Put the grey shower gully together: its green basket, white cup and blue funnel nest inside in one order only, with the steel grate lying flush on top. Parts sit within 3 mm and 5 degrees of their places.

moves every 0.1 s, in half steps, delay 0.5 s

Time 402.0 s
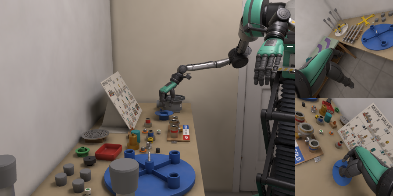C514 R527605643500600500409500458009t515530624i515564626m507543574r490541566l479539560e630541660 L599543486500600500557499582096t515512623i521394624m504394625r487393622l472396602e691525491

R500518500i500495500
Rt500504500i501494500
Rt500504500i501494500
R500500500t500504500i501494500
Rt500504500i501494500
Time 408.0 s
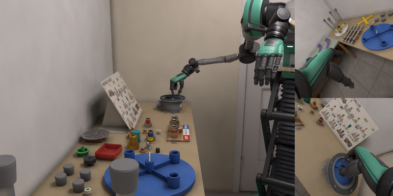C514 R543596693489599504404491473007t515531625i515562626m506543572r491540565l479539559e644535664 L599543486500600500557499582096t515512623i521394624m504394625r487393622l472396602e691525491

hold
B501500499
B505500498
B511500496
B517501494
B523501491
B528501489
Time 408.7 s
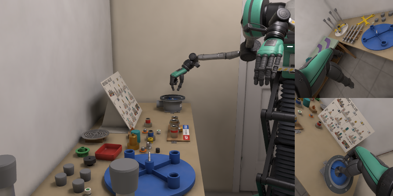C514 R543590693489599504404491473006t515531625i515562626m506543574r490540566l479539559e646532666 L599543486500600500557499582096t515512623i521394624m504394625r487393622l472396602e691525491

B533501487
B536501485
B540501483
B543501482
B547501481
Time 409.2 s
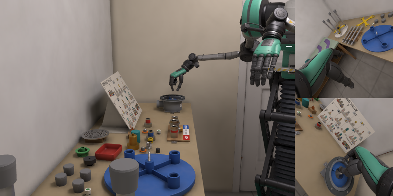C514 R542590690489599504404491474006t515531625i515562626m506543574r490540566l479539559e644533661 L594543483500600500558500581096t515512623i521394624m504394625r487393622l472396602e686525486

B549501480
B551501480
B551501480
B551501479
B551501479
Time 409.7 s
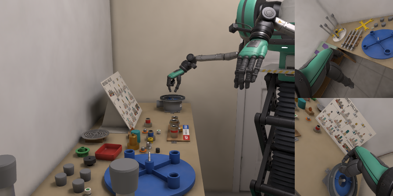C514 R537590682489599505403491480006t515531625i515562626m506543574r490540566l479539559e638533647 L578543472500600500563500578096t515512623i521394624m504394625r487393622l472396602e670525470

B550501479
B549501481
B546501481
B543501483
B539501484
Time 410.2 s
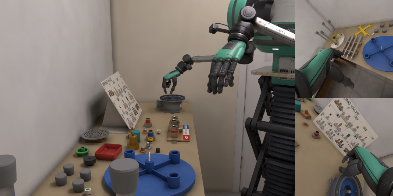C514 R530590670490599505401491487006t515531625i515562626m506543574r490540566l479539559e628533629 L555543458501600500568499573096t515512623i521394624m504394625r487393622l472396602e647525450

B536501486
B531501487
B526500489
B521500492
B516500494
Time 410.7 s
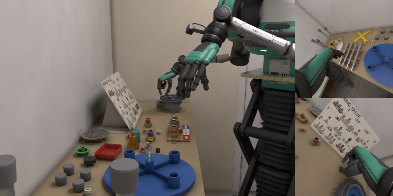C514 R522590660490599506401491493006t515531625i515562626m506543574r490540566l479539559e617533612 L533543446501600500573499568096t515512623i521394624m504394625r487393622l472396602e624525432

B510501496
hold
hold
hold
hold
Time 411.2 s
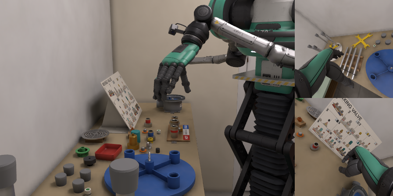C514 R517590654491599507400491498006t515531625i515562626m506543574r490540566l479539559e610533603 L518543440501600500576499565096t515512623i521394624m504394625r487393622l472396602e609525422

hold
hold
hold
hold
hold
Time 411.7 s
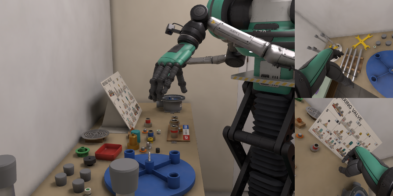C514 R516590653491599507400491498006t515531625i515562626m506543574r490540566l479539559e609532601 L517543439500600500576500565096t515512623i521394624m504394625r487393622l472396602e607525420

hold
hold
R494500477t500495500i500505500
R485500450500502500500t500492500i500508500
R477502421499504498500
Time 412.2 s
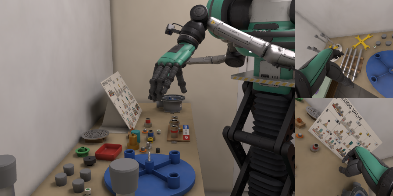C514 R516590653491599507400491498006t515531625i515562626m506543574r490540566l479539559e609533601 L516543439501600500576499565096t515512623i521394624m504394625r487393622l472396602e607525420

R471502404498506499500
R466504395498506499500
R464504394498506499500
R460504395498504499500
R458504395498504499500
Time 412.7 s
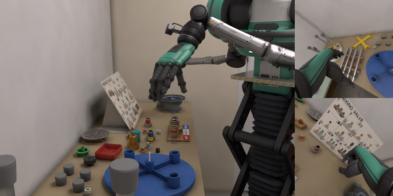C514 R515590649491599507400491499012t515527625i515566626m506543574r490540566l479539559e610533599 L516543440501600500576499565096t515512623i521394624m504394625r487393622l472396602e607525420

R454502396498506499500
R453502399499506498500
R449504402499506498500e465528484
R446504403499504498500e460512513
R442504406498504499500e450502530
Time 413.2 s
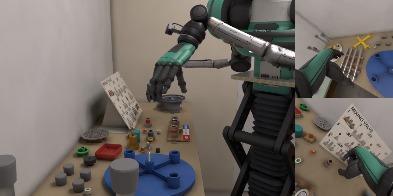C514 R507592623493600505400492504018t515523625i515570626m506543574r490540566l479539559e613538592 L516543439501600500576499565096t515512623i521394624m504394625r487393622l472396602e607525420

R440504406498506499500e438504531
R437504409498506499500e429518506
R435504409498506499500e424534478
R431504410498506499500
R429504411
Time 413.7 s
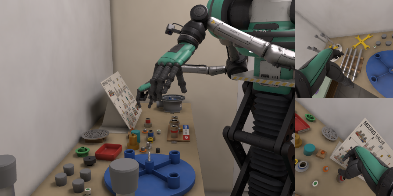C514 R494593597495600505401494508018t515523625i515570626m506543574r490540566l479539559e605546587 L516543439501600500576499565096t515512623i521394624m504394625r487393622l472396602e607525420

R426502414498504499500
R425502418498506499500
R422502421498506499500
R420504422499504498500
R416504425500504500500
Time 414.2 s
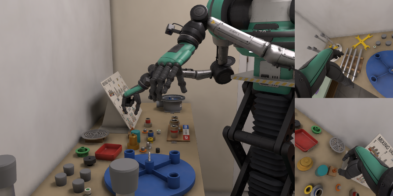C514 R478595574496600503401496514018t515523625i515570626m506543574r490540566l479539559e587551587 L516543439501600500576500565096t515512623i521394624m504394625r487393622l472396602e607525420

R415506427498506501500
R414512432498506501500
R415522435498504499500
R423540444498504501500
R436552453498504501500
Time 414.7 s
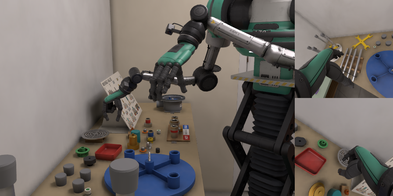C514 R458596553498600502402498518018t515523625i515570626m506543574r490540566l479539559e564556573 L516543439500600500576500565096t515512623i521394624m504394625r487393622l472396602e607525420

R455550464
R472536478498502501500
R489520488
R497508497
hold
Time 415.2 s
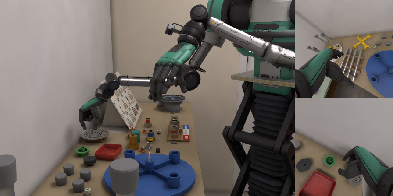C514 R437601536500600501403500523018t515523625i515570626m506543574r490540566l479539559e542551556 L516543439500600500576500565096t515512623i521394624m504394625r487393622l472396602e607525420

hold
R502518501
R505536503
R505544503
R503540503t500505500i500497500
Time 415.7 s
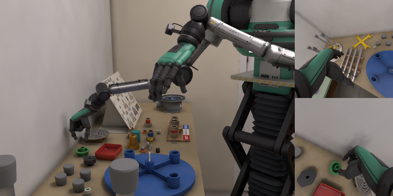C514 R430609531500600500403500524018t515523625i515570626m506543574r490540566l479539559e534545549 L516543439501600500576499565096t515512623i521394624m504394625r487393622l472396602e607525420

R502530501t500507500i500494500
R500520500t500507500
R500510500t500506500i500494500
R500504500t500505500i500494500
Rt500501499i500498499
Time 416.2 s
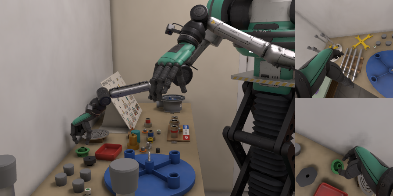C514 R430615531500600500403500524018t515523625i515570626m506543574r490540566l479539559e534545548 L516543439501600500576499565096t515512623i521394624m504394625r487393622l472396602e607525420

Rt500508497i501492497m500500499
Rt501515495i502486495m500500497r500500497l501500498
Rt502520494i503482494
Rm500500497l501501497
Rm500500497r500500497l501501497
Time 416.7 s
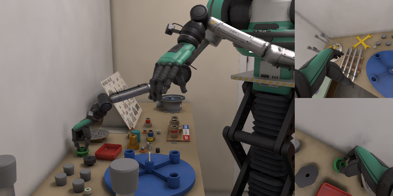C514 R431620532500600500403500524007t515531625i515564626m506543574r490540566l479539559e532544547 L516543439501600500576499565096t515512623i521394624m504394625r487393622l472396602e607525420

R500496500t501517494m500500497
R500478500m500500497r500500497l500500498
R502456499m500500497r500501497l500500498
R502430501502504499500
R503412503500508500500m500500497r500501497l500501498
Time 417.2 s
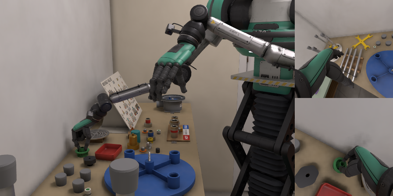C514 R431620532500600500403500524005t516533624i516562625m506543571r490540563l479539557e532544547 L516543439501600500576499565096t515512623i521394624m504394625r487393622l472396602e607525420

R510398514500510500500
R520396528500512500500
R532404550500512500500m500501498r500501499l500501498
R542416567499512498500
R550434582499512498500e537516554
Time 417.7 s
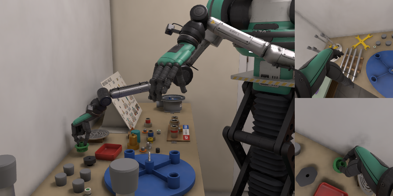C514 R431612531500600500403500525005t515533624i516562625m506544566r490540559l479540554e535546549 L516543439501600500576499565096t515512623i521394624m504394625r487393622l472396602e607525420

R557446591501512498500r500502499
R558456594501512498500
R560460596499512498500
R561466598499512498500
R561470600499512498500
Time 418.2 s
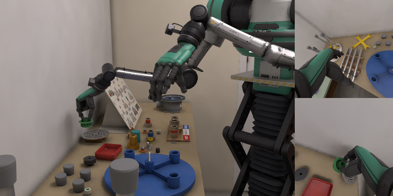C514 R436588540499600500406499534005t515533624i516562625m506544563r490541557l478541551e541550556 L516543439501600500576499565096t515512623i521394624m504394625r487393622l472396602e607525420

R561476600502512499500
R562480602502512499500
R564484601499512498500
R564484601499512498500
R563488599502512499500
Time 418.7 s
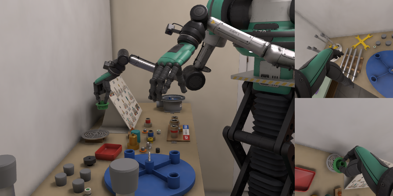C514 R451576563499600500410500544005t515533624i516562625m506545563r490543556l478541551e553554569 L516543439501600500576499565096t515512623i521394624m504394625r487393622l472396602e607525420

R563490599502512499500e551496528
R563492599500512500500e548494527
R563494599499512498500e545492521
R563498599499512498500e541492516
R563500599502512499500e541492516
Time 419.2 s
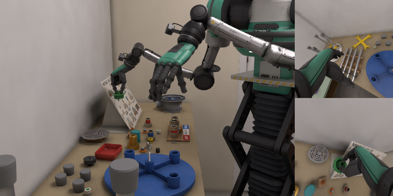C514 R467570589499600500415500553005t515533624i516562625m506545563r490543556l478541551e567555577 L516543439501600500576499565096t515512623i521394624m504394625r487393622l472396602e607525420

R563504599502512499500
R563504599500512500500
R561506600500512500500
R561508600502512499500
R563512599502512499500
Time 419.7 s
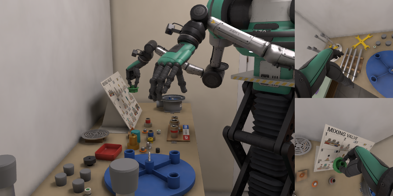C514 R483568614500600500421500561005t515533624i516562625m506545563r490543556l478541551e579554582 L516543439500600500576500565096t515512623i521394624m504394625r487393622l472396602e607525420

R565514599500512500500
R563516599500512500500
R561520598502512499500
R561524598502512499500
R562528595500512500500
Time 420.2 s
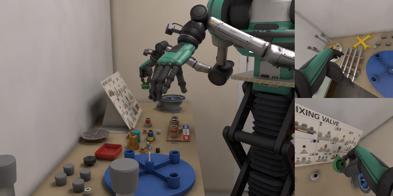C514 R499569639499600500428499569005t515533624i516562625m506545563r490543556l478541551e588551586 L516543439501600500576499565096t515512623i521394624m504394625r487393622l472396602e607525420

R560534596500512500500
R560540594502512499500
R559544592502512499500
R556548589502512499500
R553548585502510499500
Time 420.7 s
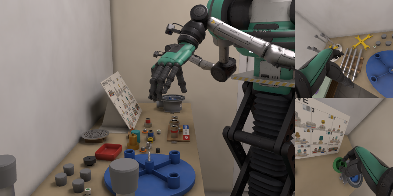C514 R515574665499600500435500576005t515533624i516562625m506545563r490543556l478541551e592548591 L516543439501600500576499565096t515512623i521394624m504394625r487393622l472396602e607525420

R550546580502510499500t503517494
R539536562502508499500
R525526541502506499500
R514512521
hold
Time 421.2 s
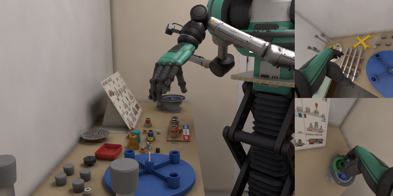C514 R530584689499600500444500583005t515533624i516562625m506545563r490543556l478541551e591542598 L516543439500600500576499565096t515512623i521394624m504394625r487393622l472396602e607525420

Rt500511497i501487496
hold
R499502498i502487496
R500514500502500501500t500512496
R502526499504500501500
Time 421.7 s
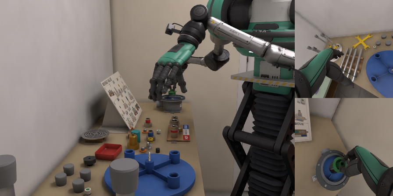C514 R539593703500600500449500586005t517533624i516562625m506545563r490543556l478541551e586537605 L516543440501600500576499565096t515512623i521394624m504394625r487393622l472396602e607525420

R504532499504500501500
R504532499
R502532499t501513496i502486495
R499532498t501514496i502485495
R499532498
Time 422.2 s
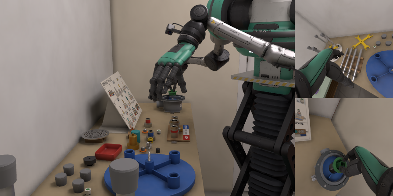C514 R539593703499600501449499586006t516532624i515562625m507545563r490543556l478541551e586537605 L516543439501600500576499565096t515512623i521394624m504394625r487393622l472396602e607525420

R500530500t501511497i502489497
R500524500t500504499i500496499
R500518500t500499500i500501500
Rt500499500i500501500
Rt500498500i500502500
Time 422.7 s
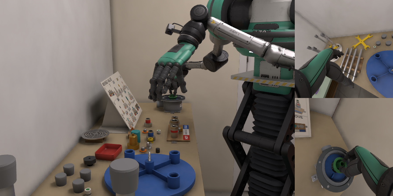C514 R540602703499600503449497586006t516532624i515562625m507545563r490543556l478541551e584538604 L516543439501600500576499565096t515512623i521394624m504394625r487393622l472396602e607525420

Rt500498500i500502500
Rt500497500i500503500
Rt500496500i500502500
hold
R500492500
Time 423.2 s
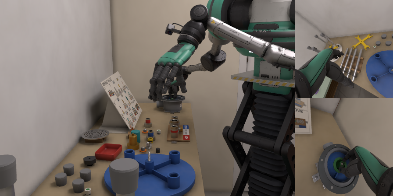C514 R540607703499600503449497586008t516531624i515564625m507545563r490543556l478541551e582537605 L516543439501600500576499565096t515512623i521394624m504394625r487393622l472396602e607525420

R500472500t500497500
R500448494500498500500t500501500i500498500m500499511r500497510l501498509
R498424484500492500500t500508498i501493498l501498508
R495414466501486498500t500502500i500498500l501498507
R490410445501482496500t500501500i500498500
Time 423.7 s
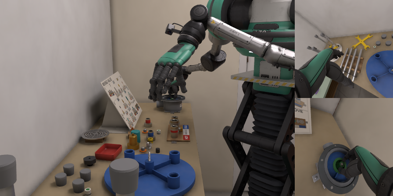C514 R540607703499600503449497586013t516528624i515567625m507545563r490543556l478541551e582537605 L516543439501600500576499565096t515512623i521394624m504394625r487393622l472396602e607525420

R486412429501480496500t500506499i501494499m500500499r500500499l500500499
R485412425499480496500t500501500i500499500m500500501r500500501l500500501e540510473
R484414424499482496500t500505499i500495499m499500500r499500500l500501500
R482414422499482496500t499497501i499503501m500500501r500500501l500500501
R479420419498480494500t500502500i500498500
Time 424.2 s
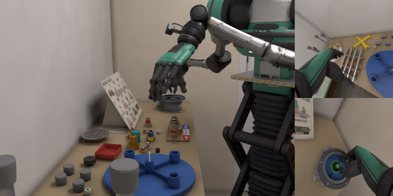C514 R539593700499600504445496583007t516531623i516562624m507543573r490540565l479539558e590539602 L516543440501600500576499565096t515512623i521394624m504394625r487393622l472396602e607525420

R476424415499478496500t499497501i499503501
R472432410501476496500t500498501
R467438405503476497500
R464446402501476498500
R458452401501476498500i500501500
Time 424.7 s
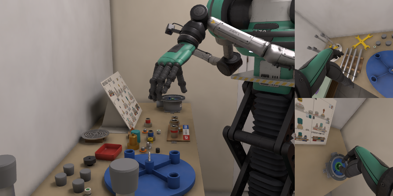C514 R536572681503600506432498573003t515533623i516560625m506543574r490540566l479539559e601542595 L516543439501600500576499565096t515512623i521394624m504394625r487393622l472396602e607525420

R454458402503476497500
R449464402503476497500
R445470401501476498500
R439478402501478498500
R434486404504478499500
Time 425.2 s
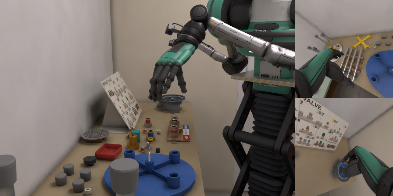C514 R528555658505599509419499558007t515530625i515562626m507543574r490540566l479539559e606542592 L516543439501600500576499565096t515512623i521394624m504394625r487393622l472396602e607525420

R430494407504480499500
R427500410502480499500
R424506414502482499500
R421514419502484499500
R420522422502486499500
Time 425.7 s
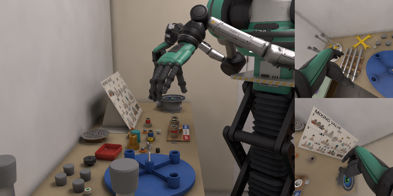C514 R515547633505599513409500541008t515530625i515563626m507543574r490540566l479539559e603542594 L517543439501600500576500565096t515512623i521394624m504394625r487393622l472396602e607525420

R417528427502486499500
R416534431502488501500
R415542435502490501500e435498505
R414548440501492502500e436498500
R417556445501492502500
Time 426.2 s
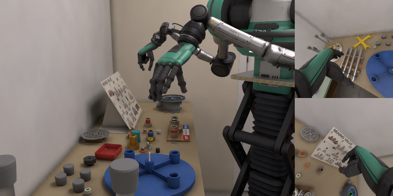C514 R496548610504598517403500525008t515530625i515563626m507543574r490540566l479539559e590543598 L516543439501600500576500565096t515512623i521394624m504394625r487393622l472396602e607525420

R421566452501494502500
R427576457501494502500
R433584464
R438592469
R442596474500498500500
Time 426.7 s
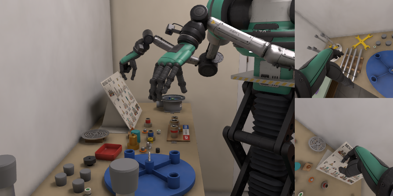C514 R475557593503598520401500516008t515530625i515563626m507543574r490540566l479539559e573543599 L516543439501600500576500565096t515512623i521394624m504394625r487393622l472396602e607525420

R442598474
R442598474499498502500
R441594472499498502500
R443588473
R448574476501498502500
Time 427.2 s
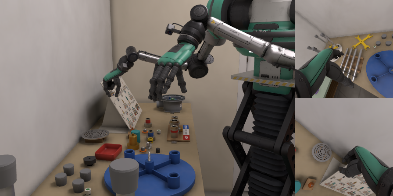C514 R456577583503598521401500512008t515530625i515563626m507543574r490540566l479539559e560544594 L516543439500600500576500565096t515512623i521394624m504394625r487393622l472396602e607525420

R460556481
R476534488
R490516494
hold
hold
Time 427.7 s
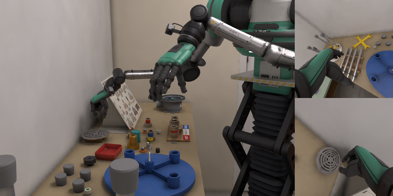C514 R442601577503598521401501511008t515530625i515563626m507543574r490540566l479539559e547546583 L516543439500600500576500565096t515512623i521394624m504394625r487393622l472396602e607525420

hold
R502520499
R503536497
R503538497
R499526498
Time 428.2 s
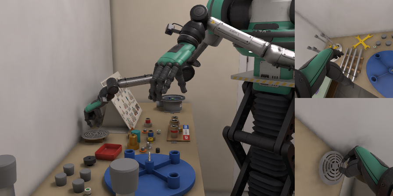C514 R436609574502598521401500510008t515530625i515563626m507543574r490540566l479539559e541545576 L516543439501600500576499565096t515512623i521394624m504394625r487393622l472396602e607525420

R500520500
R502516499t500504500i500497500
R500510500t500506500i501495500
Rt500507500i500495500
R501508502t501508499i501494500
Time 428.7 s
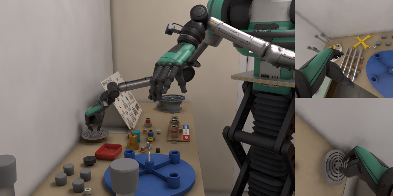C514 R436615574502598521401500510008t515530625i515563626m507543574r490540566l479539559e540546574 L516543439501600500576499565096t515512623i521394624m504394625r487393622l472396602e607525420

Rt501509499
Rt501509499i500499499
Rt501505499i501496499
Rt502518493i503482493m500500499r500500499l500500499
Rt504531486i506469486m500500497r500500497l501500497
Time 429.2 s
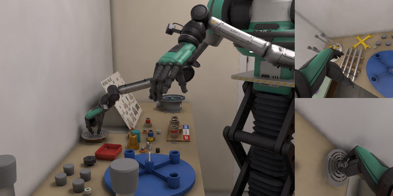C514 R436617574502598521401500510004t514532625i516560626m507543574r490540566l479539559e540545573 L517543439500600500576500565096t515512623i521394624m504394625r487393622l472396602e607525420

Rt506541479i508461478
Rm500500497r500500497
Rm500500497r500500497l501500498
Rm500500497l500500498
R503508503m500500497r500500497l500500498
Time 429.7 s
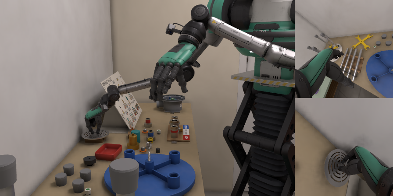C514 R436617573502598521401499510002t514534626i516558626m507543573r490540565l479539559e539545573 L517543439500600500576500565096t515512623i521394624m504394625r487393622l472396602e607525420

R503496503m500500497r500500497l500500498
R503482503
R501464502t505538481i507465480m500500497r500501498l500501498
R502444499498502501500t504533485i506470485m500500497r499501498
R516428500498510501500i504480489
R534416497500518500500t507527487i504479488m500501499r499501499l500501499
R544436495499518498500t508528486i505478487r500502500
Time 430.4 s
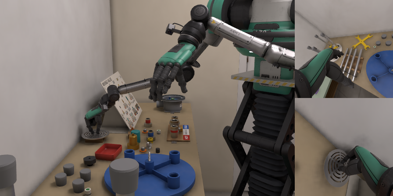C514 R436617574502598521401499510002t514534626i516557626m507544567r491540560l479539554e540546573 L517543439500600500576499565096t515512623i521394624m504394625r487393622l472396602e607525420

R530470494t508529486i505476486r500502500l500501500e521504515
R512496499t508530485i505476485
R500500500t508531484i505475485
R500500500500500500500t508528486i505478487m500501499r500501498l500501499
Rt507522489i504484490m499500500r500500499l500500499
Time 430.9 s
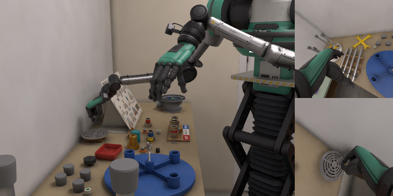C514 R439603574502598520401499516000t511541623i518548623m507544564r490541557l479540552e545546578 L516543439501600500576499565096t515512623i521394624m504394625r487393622l472396602e607525420

R500498500t505506496i501500498m500499505r500500503l501499503
R500498500t504491500i499515502m500498509r500498504l501497505
R500498500t503487501i499517503m500499506r500498509l500498505
Rm500500506
R500498500m500500502l500500502
